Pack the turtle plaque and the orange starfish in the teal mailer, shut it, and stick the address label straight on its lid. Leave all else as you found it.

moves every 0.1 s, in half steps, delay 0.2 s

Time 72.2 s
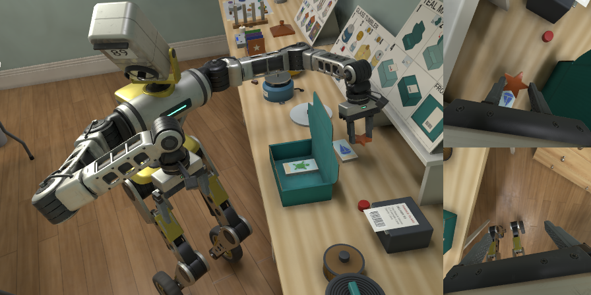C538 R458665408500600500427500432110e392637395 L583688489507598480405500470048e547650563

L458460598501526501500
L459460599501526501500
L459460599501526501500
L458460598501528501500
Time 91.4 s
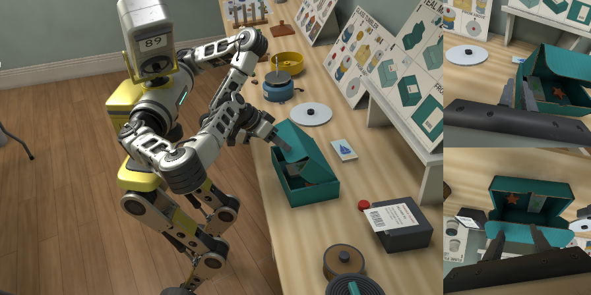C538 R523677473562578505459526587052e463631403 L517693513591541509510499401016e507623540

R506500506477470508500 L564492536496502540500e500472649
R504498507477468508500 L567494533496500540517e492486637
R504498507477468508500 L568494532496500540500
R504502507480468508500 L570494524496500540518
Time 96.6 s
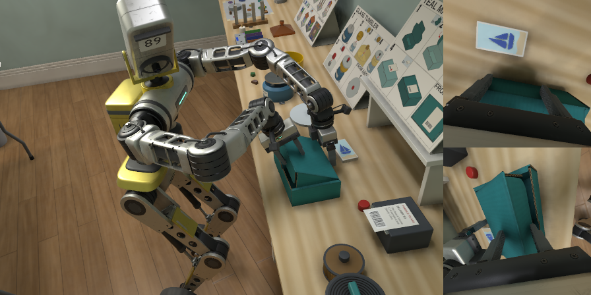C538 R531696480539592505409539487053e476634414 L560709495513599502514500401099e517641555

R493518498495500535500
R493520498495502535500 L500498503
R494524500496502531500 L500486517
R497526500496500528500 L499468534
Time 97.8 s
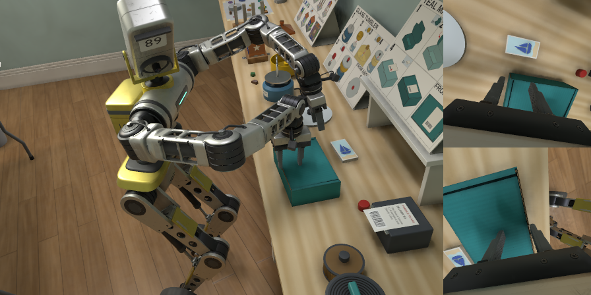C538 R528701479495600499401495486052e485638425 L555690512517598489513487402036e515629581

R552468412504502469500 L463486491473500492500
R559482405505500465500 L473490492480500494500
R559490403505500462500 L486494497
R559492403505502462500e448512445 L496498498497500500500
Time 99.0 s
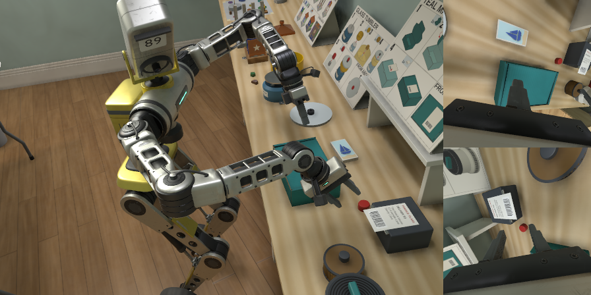C538 R561688423563577507423563491049e458642397 L546686510525591467512463408000e511629597

R526526492500500494500
hold
R500500500
hold
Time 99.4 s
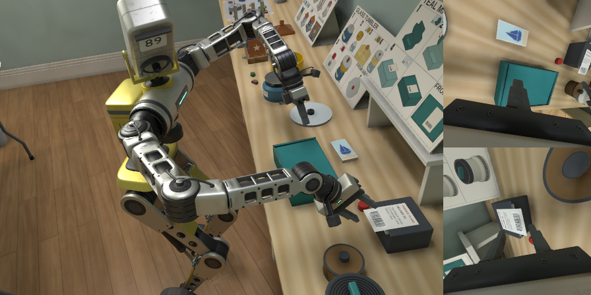C538 R568693417570571508429570493049e459647398 L546686510525591467512463408000e511629597

R503504500 L500500500
R511510503
R521520505
R527526505
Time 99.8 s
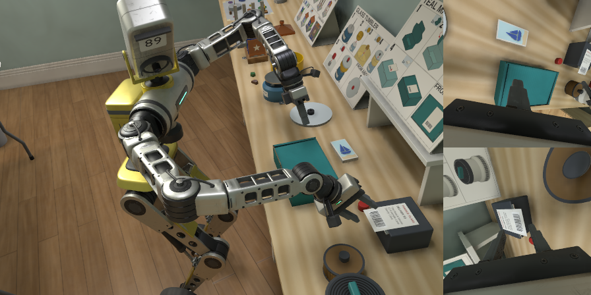C538 R569693417570571508429570493049e460648398 L546686510525591467512463408000e511629597

R527528505
R527526505499500499500
R525524506
R516516502
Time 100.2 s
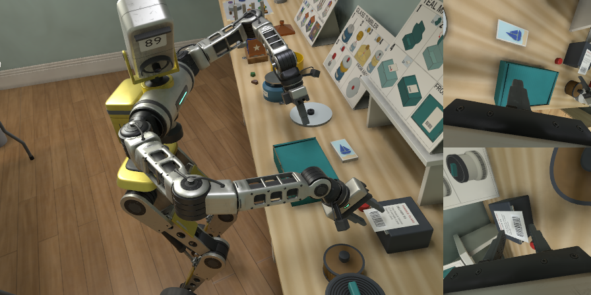C538 R574699418570571508429570492049e465650401 L546686510525591467512463408000e511629597

R506504500
R500494500
R500492500500500500460
R500490500500500500460
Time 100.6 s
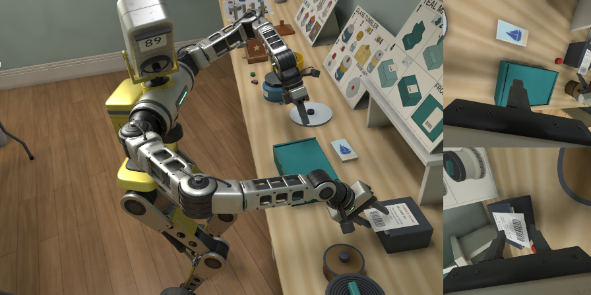C538 R577701418570571508430571492049e468652403 L546686510525591467512463408000e511629597

R500488500500500500462
hold
R503500500
hold
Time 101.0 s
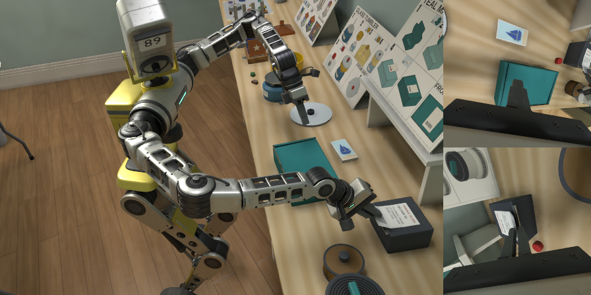C538 R577699418571570508430571492000e467651403 L546686510525591467512463408000e511629597

hold
hold
hold
R497482500
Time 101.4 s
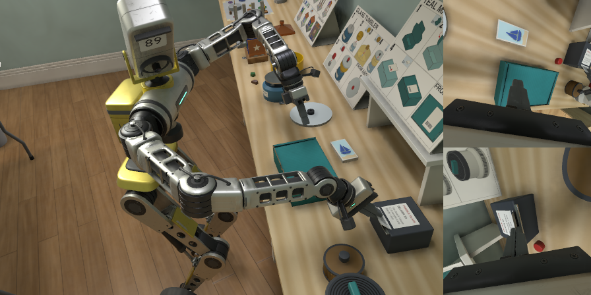C538 R577699418571570508430571492000e468651403 L546686510525591467512463408000e511629597

R496456498
R496424498e494464497
R497406503e497456500
R488410519500500500500e492458497
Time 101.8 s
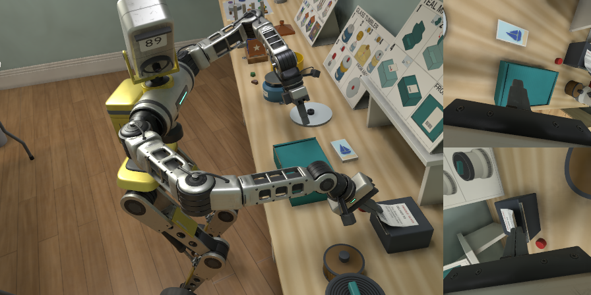C538 R577693418570571508429570492000e467649403 L546686510525591467512463408000e511629597

R475428540e486462494
R459460564
R448490582500498500500
R442506590
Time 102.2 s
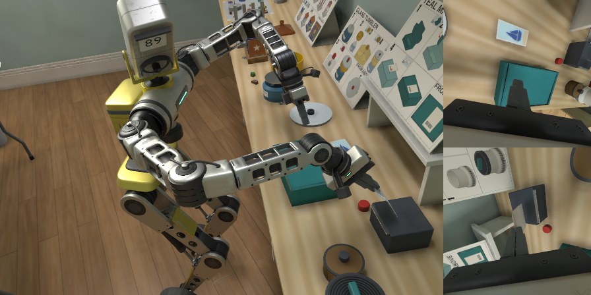C538 R573675424570571507430571492000e465640402 L546686510525591467512463408000e511629597

R442510590501498499500
R442510590
R441508592500498500500
R442508593500498500500
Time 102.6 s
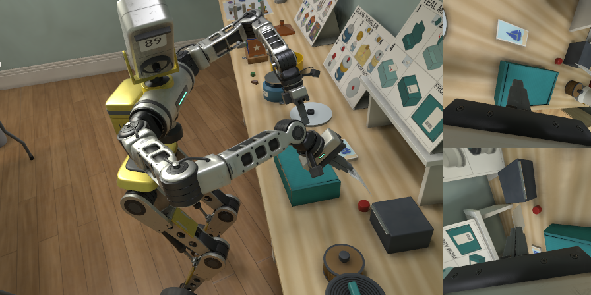C538 R561676443571570508430571492000e461638400 L546686510525591467512463408000e511629597

R442508593
R442508590500498500500
R444508589e528486523
R451508577500498500500e529484528
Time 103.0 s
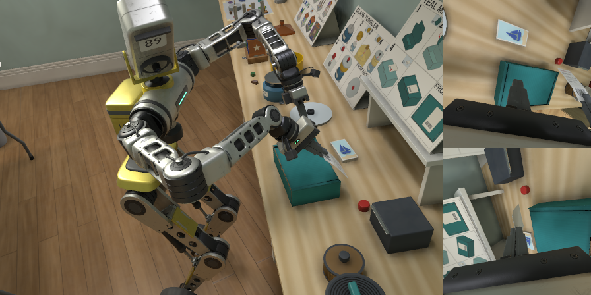C538 R549678463571570509431572491000e463637402 L546686510525591467512463408000e511629597

R462506558
R481504532
R494502511
hold
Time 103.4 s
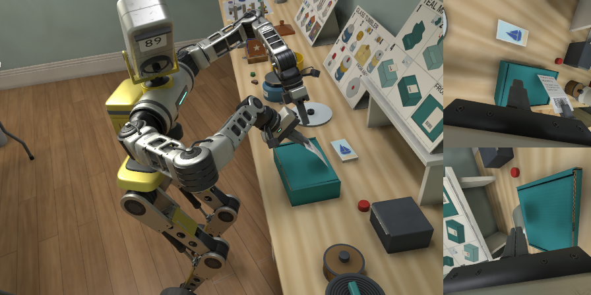C538 R540679477571570510431572490000e469634407 L546686510525591467512463408000e511629597

hold
hold
hold
hold
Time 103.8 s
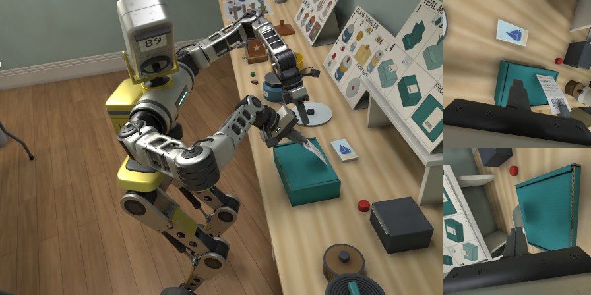C538 R539679478571570510431572490000e470634407 L546686510525591467512463408000e511629597

R500500497
hold
R500500500
hold
R500502500
R500516500501500499500
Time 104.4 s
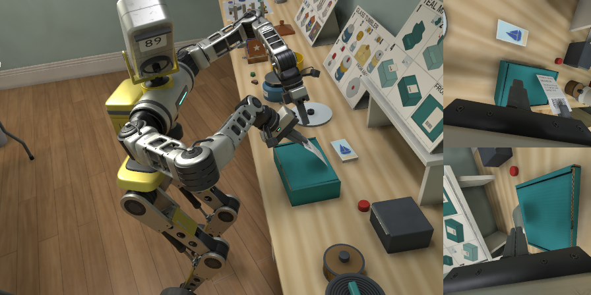C538 R540679478571570510431572490000e470634407 L546686510525591467512463408000e511629597

R497532500503500500500
R487536498503500500500
R480532497 L502500496
R476532495 L506506475
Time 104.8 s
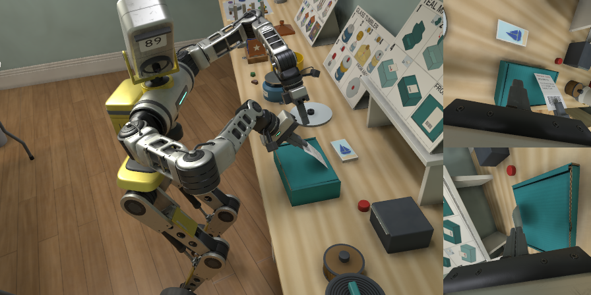C538 R539684477571569510431572491000e470636407 L546686510525591467512463408000e511629597

R476532495 L511512448500498500500e517496448
R479534495 L518520420e523500423
R482534498 L524522403499498499500e524508406
R487536498 L525526396
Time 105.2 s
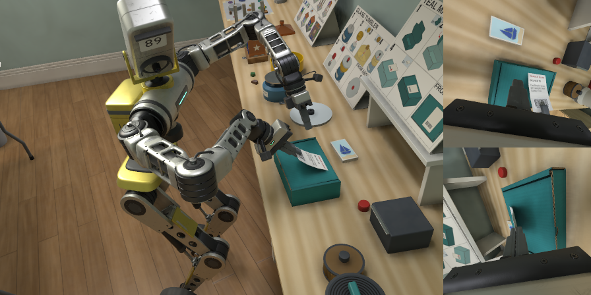C538 R534690477571569511431572491000e469640405 L547688502525591467513463408000e513629591

R490534498 L524528400499498499500
R493522498 L518542425
L510558455
L505556482
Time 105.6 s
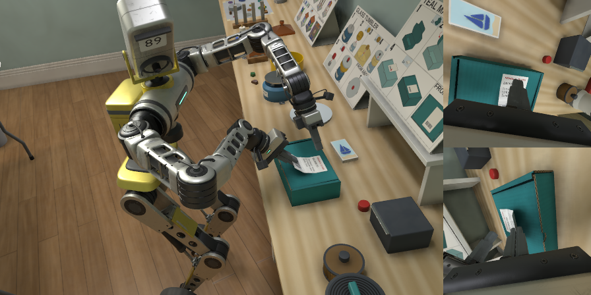C538 R531698476571569511431572491000e468645404 L552693482526591467514463408000e517632570

L503540494
L500520500
L500512500
hold
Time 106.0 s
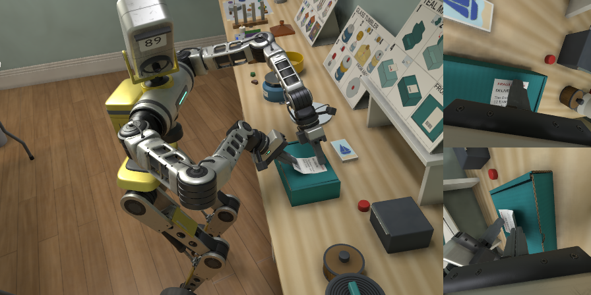C538 R531698476572569511432572491000e468645404 L553702478526590466513462408000e518638563

hold
R500500500501500501512
hold
hold
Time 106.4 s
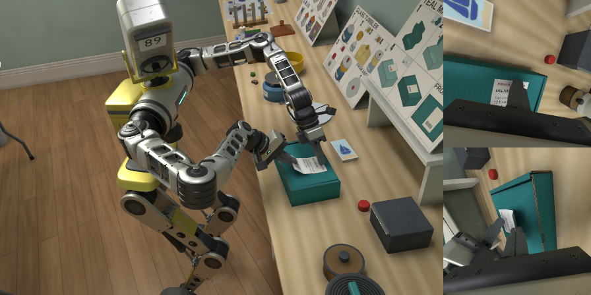C538 R531698476572569510432572491000e468645404 L553702478526590466513462409000e518638563

hold
R493494498
R480480497
R477470478500500500512
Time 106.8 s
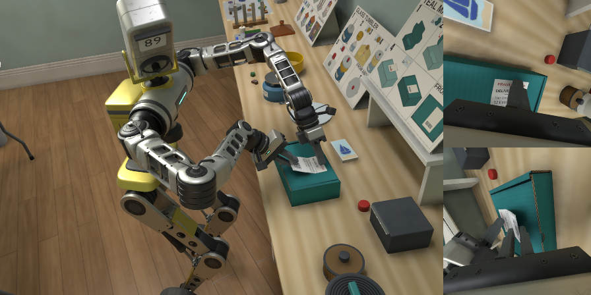C538 R531698476571569511431572491012e468645404 L553702478526590466513462409000e518638563

R489470447
R502474421500500500519e423484454 L497502500
R511476407 L490488498
R515478400500500500516 L469482496
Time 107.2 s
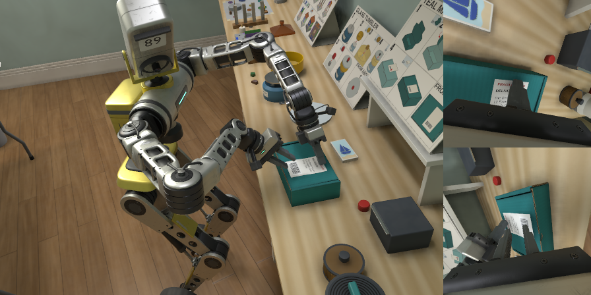C538 R527692469571569511431572491038e462643399 L553702478526590466513462409000e518638563

R517478399 L445488491
R517478399500500500515 L446508493
R517478399 L470524495
R515480408500500500509 L490526498
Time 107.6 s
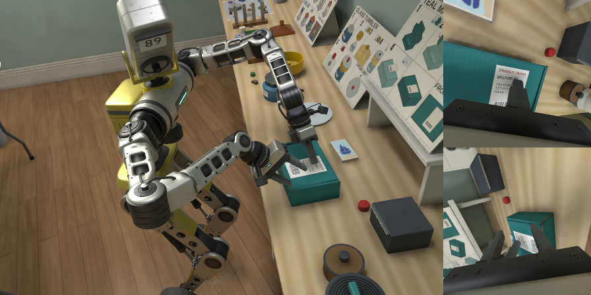C538 R530687448571569511431572491069e443642391 L545700477526591466513462408000e517635564

R512484425
R510490449 L494504500
R505498476 L487488498
L472482496e496480498
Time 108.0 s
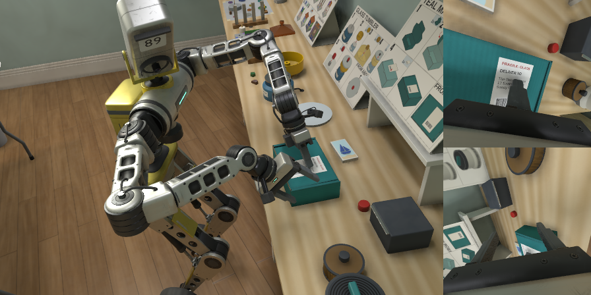C538 R533683430571569511431572492080e432644388 L543703476527590466513462409000e517636564

L451490492e494476494
L451508492
R500500500 L472524496
L492524500
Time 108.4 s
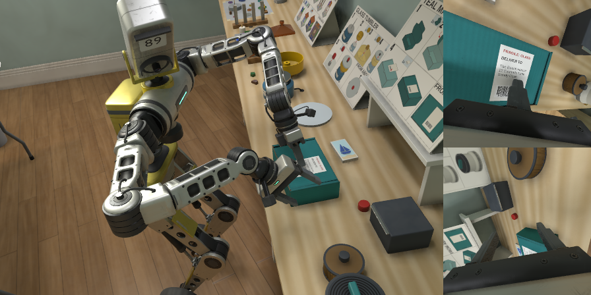C538 R533683429571569511431572491080e431644388 L535701475526591466513462408000e517632563

L497514500
hold
hold
hold
L497488503
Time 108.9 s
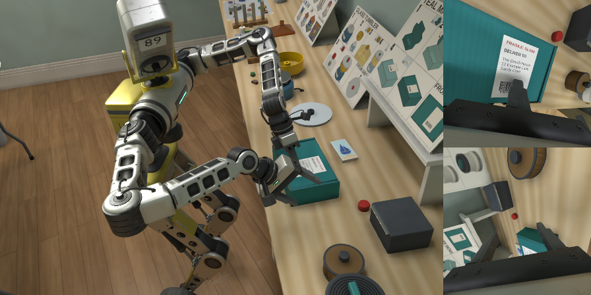C538 R533683429571569511431572491080e431644388 L534703475527590466513462409000e517633562

L498464510501500501519
L502440531
L503434558500500500528
L504444579
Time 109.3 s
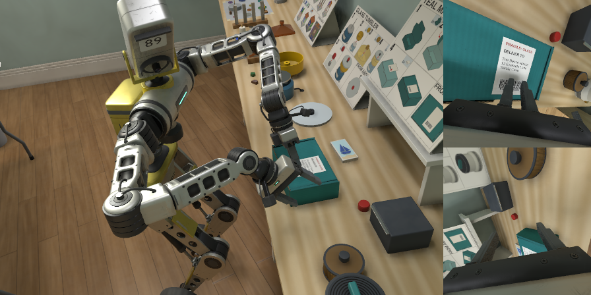C538 R533683429571569511431572491080e431644388 L533698476526591466514462408019e516631564

L505456589500500500523
L505462592e478480593
L503464591501500501513
L502470578
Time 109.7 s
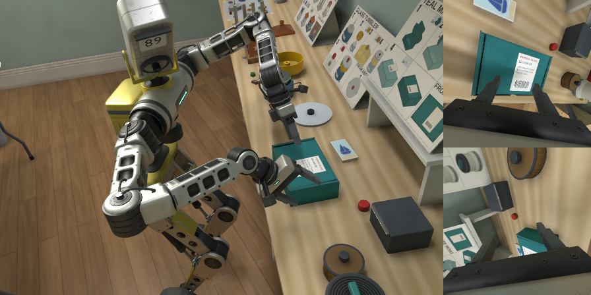C538 R533683429571569511431572491080e431644388 L534687493526590466514462409067e514625580

L503478558
L502488531
hold
hold
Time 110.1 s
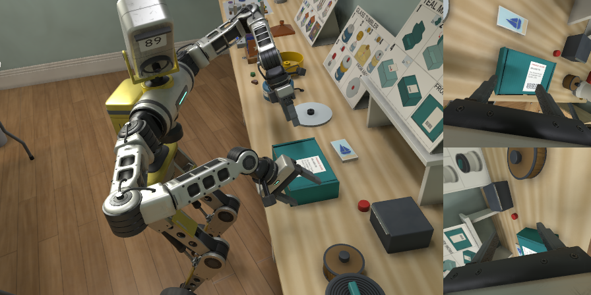C538 R533683429571569511431572491080e431644388 L535681508526591466514462408080e509624596

hold
hold
hold
L500500500
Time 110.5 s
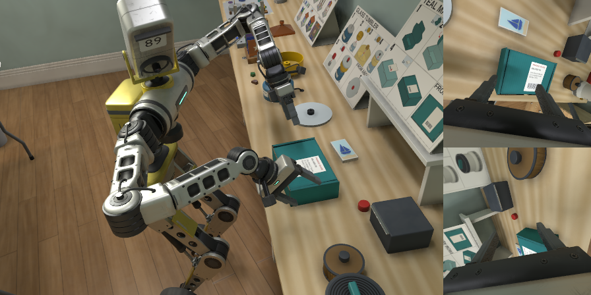C538 R533683429571569511431572491080e431644388 L535681508526591467514462408080e509624597

hold
hold
hold
hold
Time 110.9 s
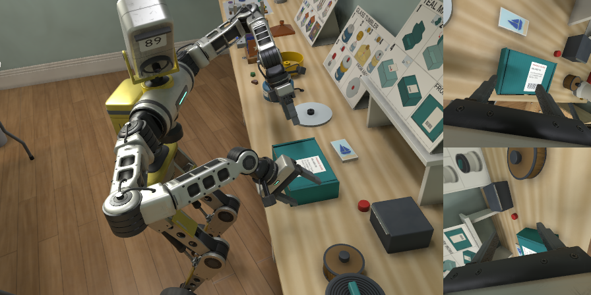C538 R533683429571569511431572491080e431644388 L535681508526591467514463408080e509624597

hold
hold
hold
hold
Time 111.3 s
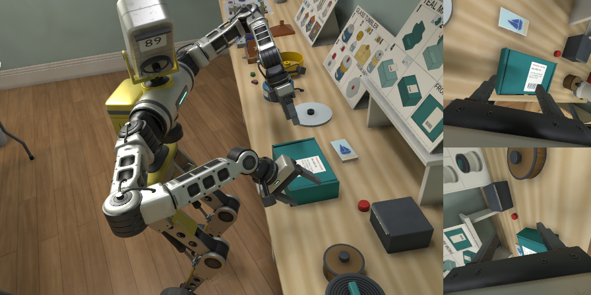C538 R533683429571569511431572491080e431644388 L535681508526591467514462408080e509624597

done
